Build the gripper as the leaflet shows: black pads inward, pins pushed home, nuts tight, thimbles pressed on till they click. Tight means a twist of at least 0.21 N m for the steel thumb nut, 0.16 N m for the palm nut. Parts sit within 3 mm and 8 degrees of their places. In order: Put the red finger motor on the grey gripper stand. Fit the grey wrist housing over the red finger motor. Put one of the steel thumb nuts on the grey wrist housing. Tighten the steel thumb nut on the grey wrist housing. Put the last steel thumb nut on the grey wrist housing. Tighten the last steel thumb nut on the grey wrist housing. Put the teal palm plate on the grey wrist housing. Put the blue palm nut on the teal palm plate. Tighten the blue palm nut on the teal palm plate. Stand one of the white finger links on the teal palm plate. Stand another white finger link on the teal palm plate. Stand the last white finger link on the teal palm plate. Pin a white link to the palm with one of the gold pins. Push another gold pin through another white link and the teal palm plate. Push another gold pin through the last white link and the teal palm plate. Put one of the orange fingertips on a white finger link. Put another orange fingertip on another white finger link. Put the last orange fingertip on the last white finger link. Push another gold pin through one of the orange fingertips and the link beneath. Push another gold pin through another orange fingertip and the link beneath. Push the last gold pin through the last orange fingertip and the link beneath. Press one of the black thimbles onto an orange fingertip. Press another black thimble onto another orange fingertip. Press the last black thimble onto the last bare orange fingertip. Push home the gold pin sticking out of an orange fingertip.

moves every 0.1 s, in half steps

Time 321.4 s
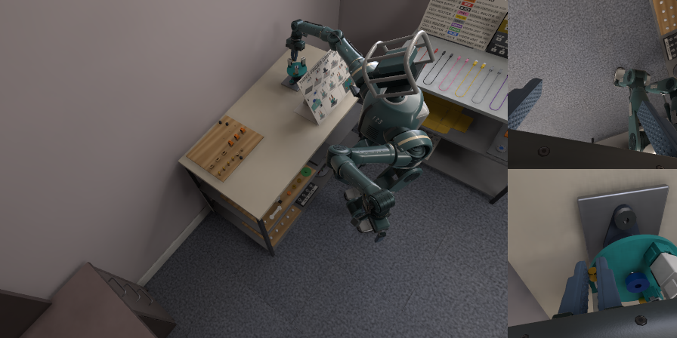C559 R508867658485596476583499444011e564803614 L562800353500600499478501598110e539779417

R499502498
R500504496
R500506496
R498506497
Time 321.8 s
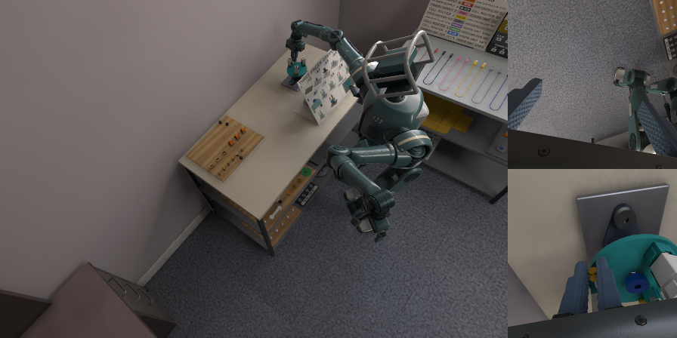C559 R508867657485596476583499444011e564803614 L562800353500600499478501598110e539779417

R498506497
R498504497
R501502497
hold
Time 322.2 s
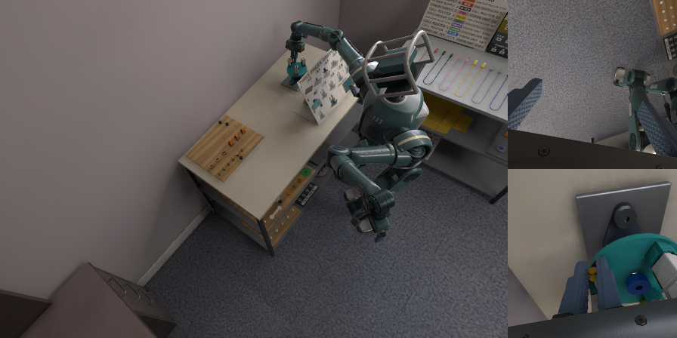C559 R508868657485596476583499444011e565803614 L562800353500600499478501598110e539779417

R500500500
hold
hold
R500502500498500501500
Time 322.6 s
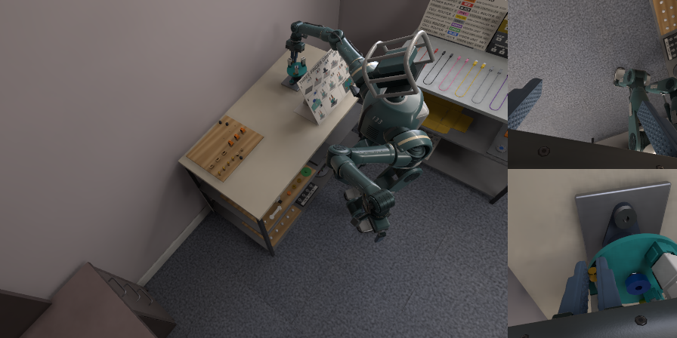C559 R508868657485596476583499444011e565803614 L562800353500600499478501598110e539779417

hold
hold
hold
R499500498
R497500495
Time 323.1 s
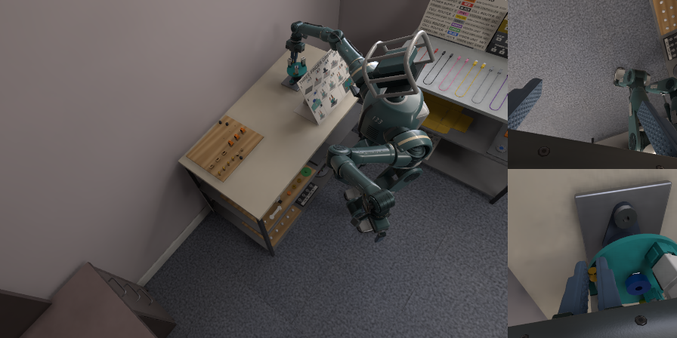C559 R508869657485596476583499444011e564803614 L562800353500600499478501598110e539779417

R495500492
R494498490
R492498488
R502500503
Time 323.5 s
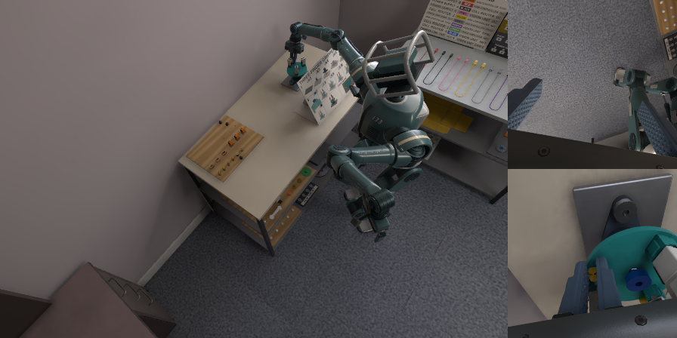C559 R507869655485596476583499445011e566802614 L562800353500600499478501598110e539779417

hold
hold
hold
hold
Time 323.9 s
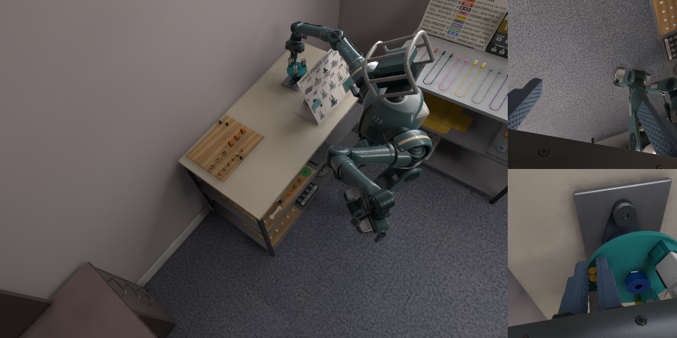C559 R507869656485596476583499445011e565803614 L562800353500600499478501598110e539779417

hold
hold
hold
R497500495498504501500
R495498492498506501500
